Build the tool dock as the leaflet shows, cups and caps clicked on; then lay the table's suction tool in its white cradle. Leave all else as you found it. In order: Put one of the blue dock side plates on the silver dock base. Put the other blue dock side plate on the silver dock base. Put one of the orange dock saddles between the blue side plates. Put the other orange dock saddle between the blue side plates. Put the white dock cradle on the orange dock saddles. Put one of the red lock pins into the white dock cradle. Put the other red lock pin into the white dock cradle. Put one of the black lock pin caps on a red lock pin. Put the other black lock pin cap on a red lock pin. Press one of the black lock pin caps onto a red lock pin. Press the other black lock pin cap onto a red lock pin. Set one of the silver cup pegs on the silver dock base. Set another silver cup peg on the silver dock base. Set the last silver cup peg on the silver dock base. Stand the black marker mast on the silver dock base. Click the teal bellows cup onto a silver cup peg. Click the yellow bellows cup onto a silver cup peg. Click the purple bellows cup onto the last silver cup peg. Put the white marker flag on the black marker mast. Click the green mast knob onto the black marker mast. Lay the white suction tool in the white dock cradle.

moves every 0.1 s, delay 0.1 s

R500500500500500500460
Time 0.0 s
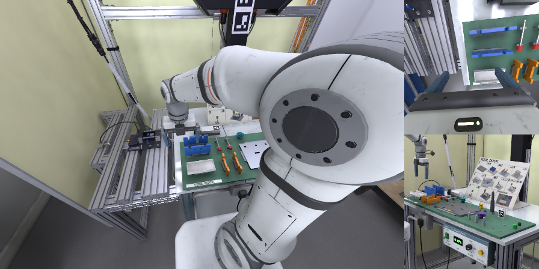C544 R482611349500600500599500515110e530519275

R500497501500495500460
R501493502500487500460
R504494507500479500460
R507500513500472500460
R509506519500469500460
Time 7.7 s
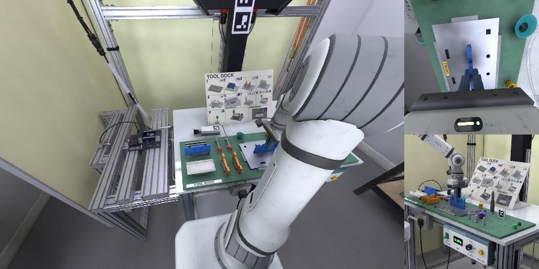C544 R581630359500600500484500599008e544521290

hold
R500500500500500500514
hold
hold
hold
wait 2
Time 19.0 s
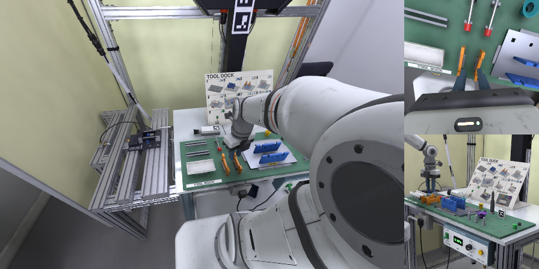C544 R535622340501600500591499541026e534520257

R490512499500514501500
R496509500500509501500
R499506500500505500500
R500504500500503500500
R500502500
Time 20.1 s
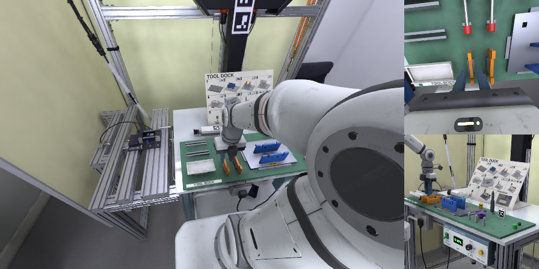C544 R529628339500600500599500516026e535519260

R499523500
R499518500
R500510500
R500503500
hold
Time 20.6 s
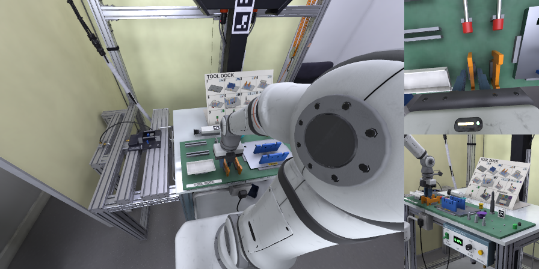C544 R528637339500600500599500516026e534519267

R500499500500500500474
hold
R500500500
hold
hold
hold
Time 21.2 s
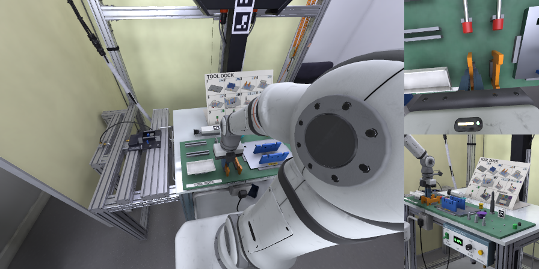C544 R528637339500600500599500516007e534519267

hold
hold
R500485500
R504470501
R521465505
R539470510
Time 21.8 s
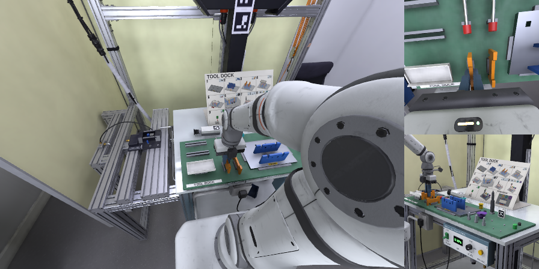C544 R530629339500600500599500516007e534519262

R552476514
R558481515
R560483516
R559484516500500499500
R552488514
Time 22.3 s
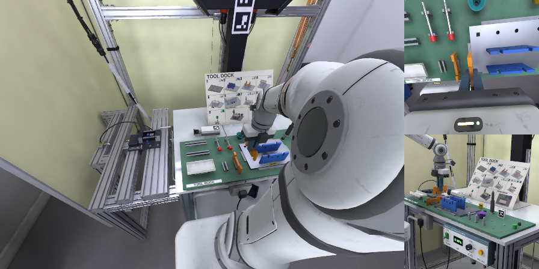C544 R558617347499600500599501516007e532519264

R542494511
R526502507
R513508503
R504509501
R501507501
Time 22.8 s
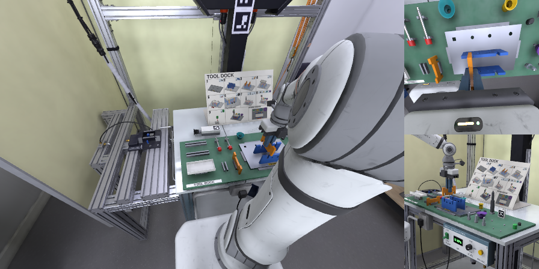C544 R574617350500600500599500516007e536519274

hold
hold
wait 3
R500501500
R499503500
R499504499
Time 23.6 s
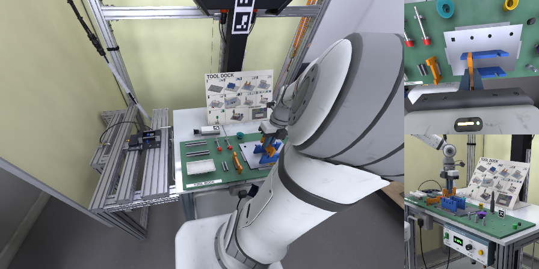C544 R574618351500600500599500516007e536519275

R499504500
R500504500
R500505500
R500505499
R500505500
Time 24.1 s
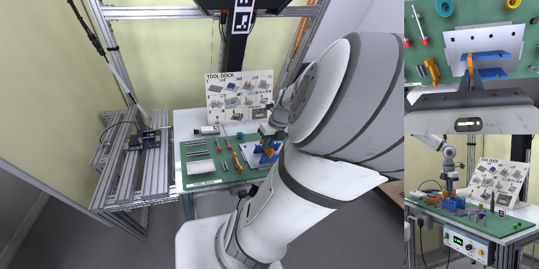C544 R573621351500600500599500516007e537519276

R500506500
R500506500
R500505500
R500505500
R500506500
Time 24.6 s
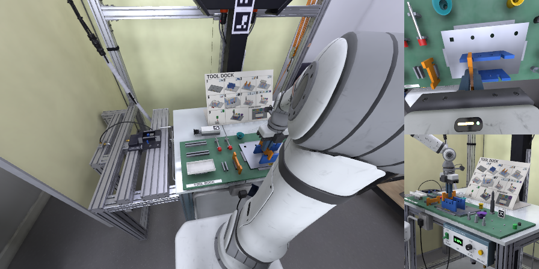C544 R573624351500600500599500516007e537519277

R500506500
R500506500
R500505500
R500505500
R500505500
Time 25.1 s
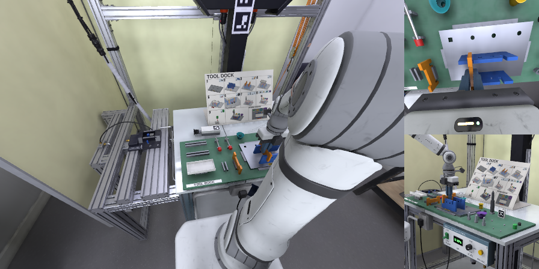C544 R573627351500600500599500516007e538519279

R500506500
R500505500
hold
hold
R500500500
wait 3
R500500500500500500513
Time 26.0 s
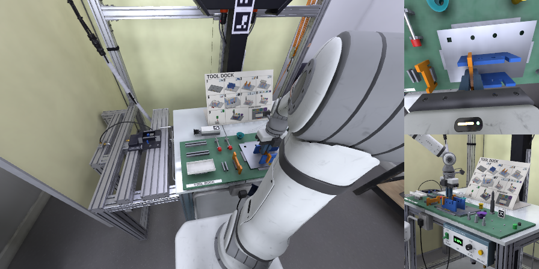C544 R573629351500600500599500516007e539519280

hold
hold
hold
hold
hold
R500487500
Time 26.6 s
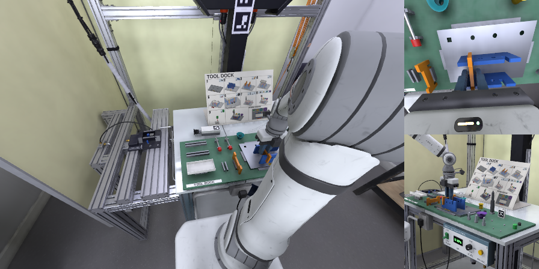C544 R573629351500600500599500516020e539519280

R497477499
R480480493
R461492488500500500506
R449501484
R446505483
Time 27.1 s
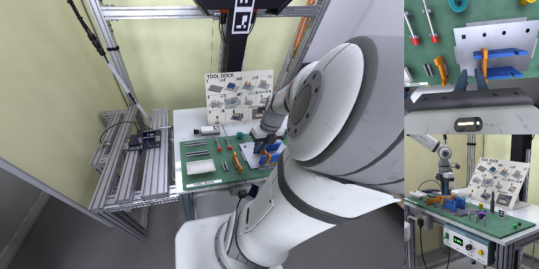C544 R562622347500600500599500516021e535519271

R453506485
R463506489
R477508493
R488510496
R496508499
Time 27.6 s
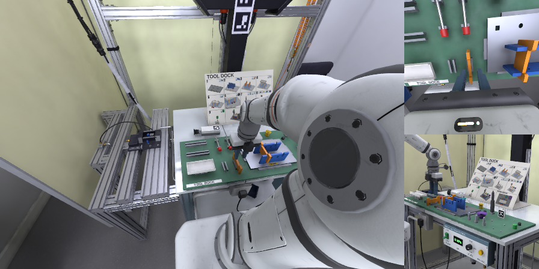C544 R543626341501600500599499516026e533519261

R499506500
hold
hold
hold
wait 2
R500510500
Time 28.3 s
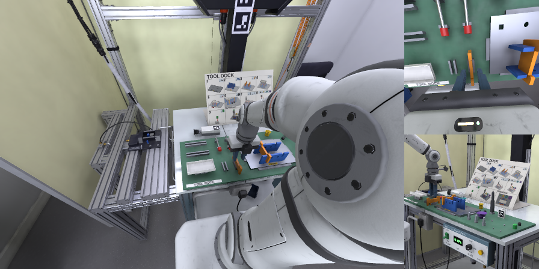C544 R542628341500600500599500516026e533519263

R499520500
R499522500
R500518500
R500510500
hold
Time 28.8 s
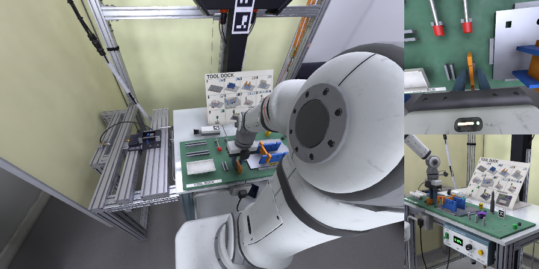C544 R542637341500600500599500516026e534519269

hold
R500499499500500500474
hold
R500500500
hold
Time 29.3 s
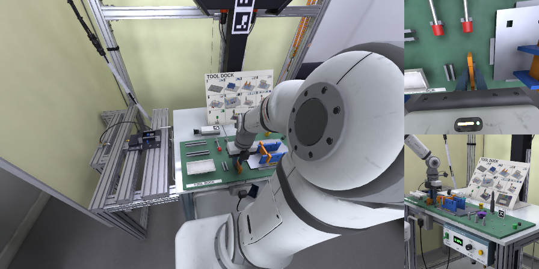C544 R542637341500600500599500516013e534519269

hold
hold
hold
hold
R500486500
R502471500
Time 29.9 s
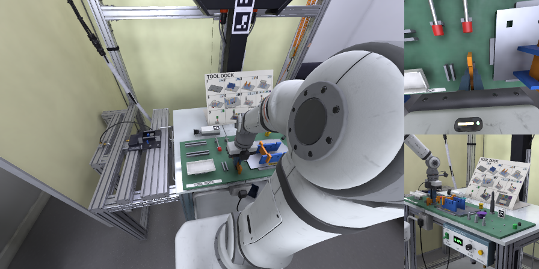C544 R542636341500600500599500516007e534519269

R509458501
R519455505
R536467510
R550483513
R558491516
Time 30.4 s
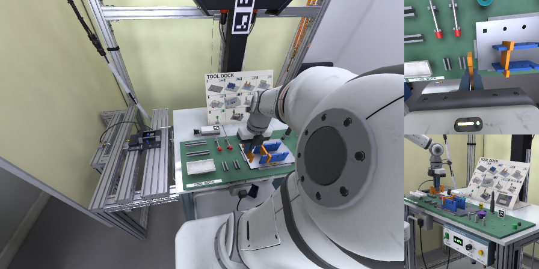C544 R553617344499600500599501516007e532519261

R559492516
R559493515
R558494514
R548498512
R536503509
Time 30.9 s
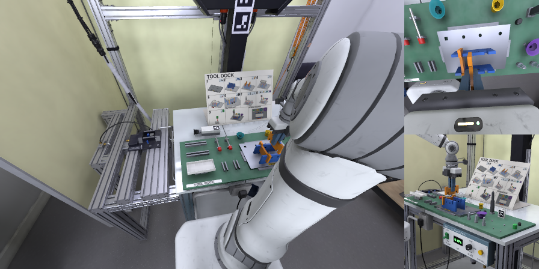C544 R583614351499600500599501516007e537519276

R521508506
R510511503
R503509501
R500506500
hold
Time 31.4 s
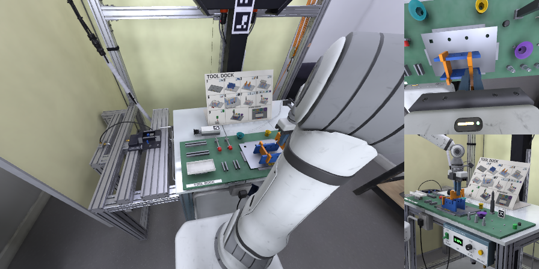C544 R591618353500600500599500516007e543520283

hold
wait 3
R500501500
R501503500
R501504500
R500504500
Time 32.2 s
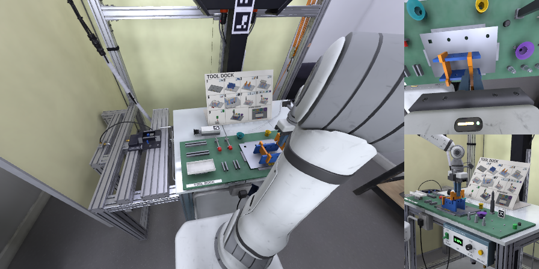C544 R591619353500600500599500516007e543520283

R500504500
R500505500
R500506500
R500506500
R500505500
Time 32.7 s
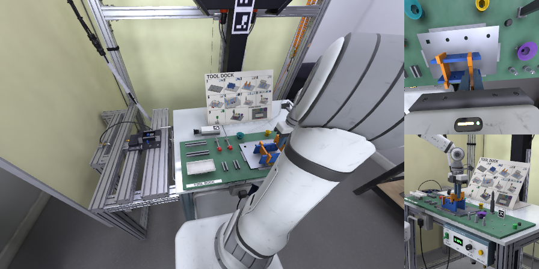C544 R591622353500600500599500516007e544520284

R500505500
R500505500
R500506500
R500506500
R500505500
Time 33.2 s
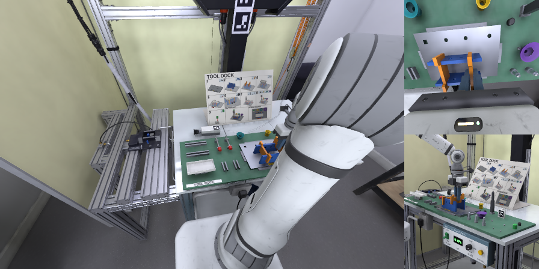C544 R591625353500600500599500516007e544521286

R500505500
R500506500
R500506500
R500506500
R500505500
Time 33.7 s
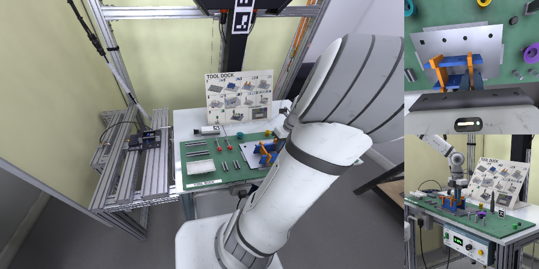C544 R591628353500600500599500516007e545521287

R500504500
R500502500
hold
hold
R500500500
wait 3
R500500500500500500513
hold
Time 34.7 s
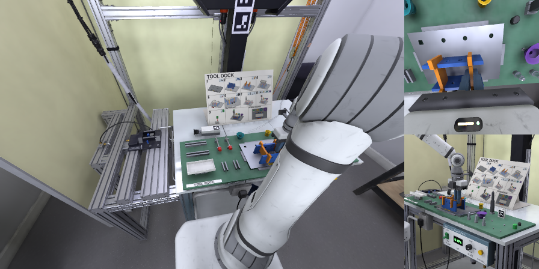C544 R591629353500600500599500516007e546521288

hold
hold
hold
hold
R500487500500499500500
R498475499500496500500
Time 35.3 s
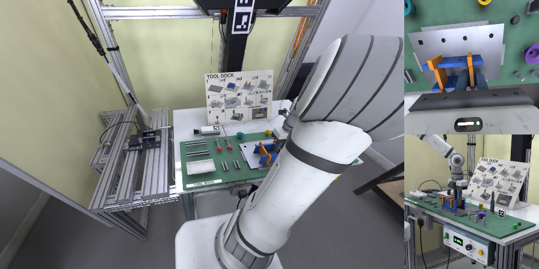C544 R591629353500600500599500516020e546521288

R486471496500488500500
R471475493500479500540
R455485490500474500540
R445496488500474500540
R441502487500474501540
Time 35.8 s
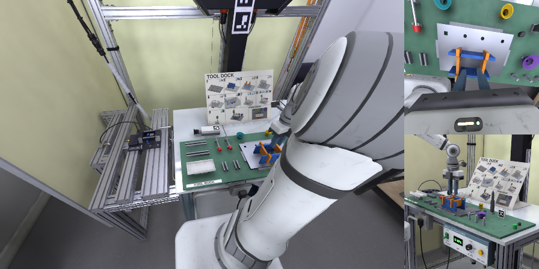C544 R580617351500600501591499542029e538519277

R440502487500474501500
R440502487500473501500
R439502487499473500500
R439502487499474500500
R440501487500474501500
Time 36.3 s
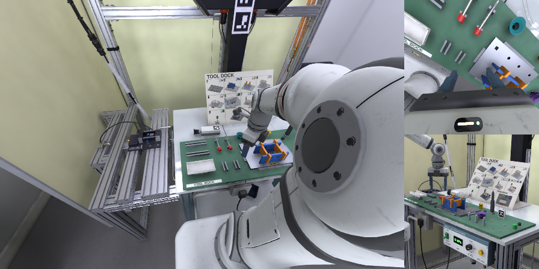C544 R548618344501600500561499579069e532519261

R440501487500474502500
R440502488500474501500
R440502488499473501500
R442503488499474501500
R454508491500477501500
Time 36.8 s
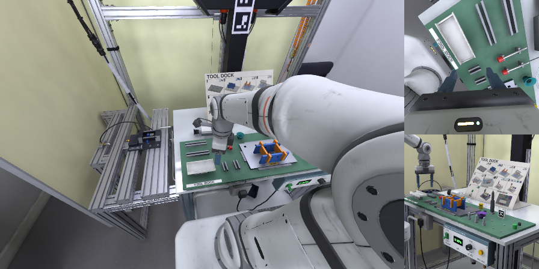C544 R516619338501600500517500599069e538520256

R468513494500481501500
R483514497500487501500
R493513499499492501500
R498510500499496501500
R500506501500498501500
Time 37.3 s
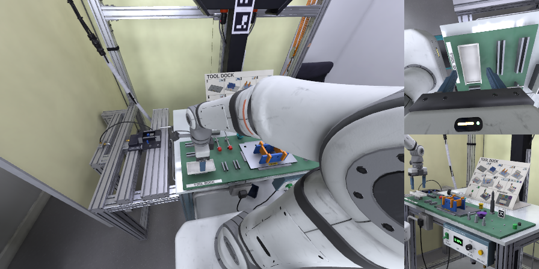C544 R502624335501600500487500599069e538519262

R500503500
hold
hold
hold
hold
R499507500
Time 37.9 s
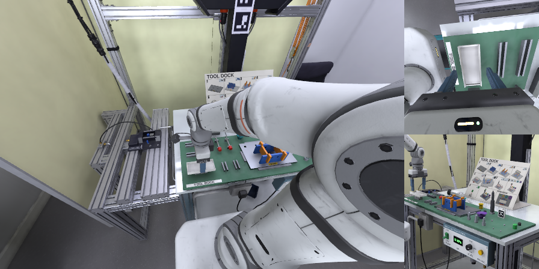C544 R502626335500600500485500599069e537519263

R499515499
R499517499
R500513500
R500508500
hold
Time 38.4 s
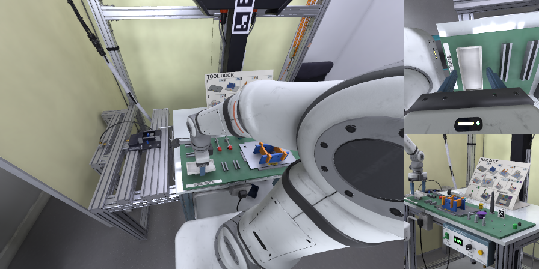C544 R501632335500600500485500599069e535519267

hold
R500499500501500499460
R500499500501500499460
R500500500500499500460
R500500500500500500460
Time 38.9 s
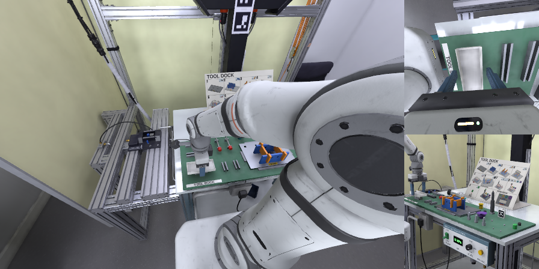C544 R501633335501600501485499599066e535519267

R500500500500500500460
R500500500500500500490
R501500500500500500490
R500500500500500500490
hold
hold
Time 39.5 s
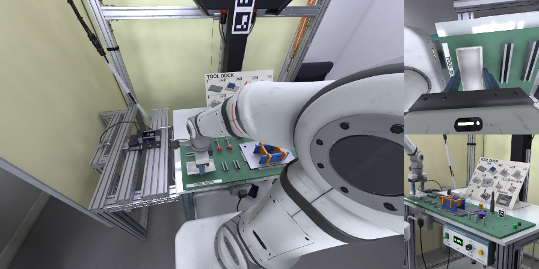C544 R501633334500600501485499599050e535519267

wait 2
R500485500
R503470501
R519465504
R536469508
R550478511
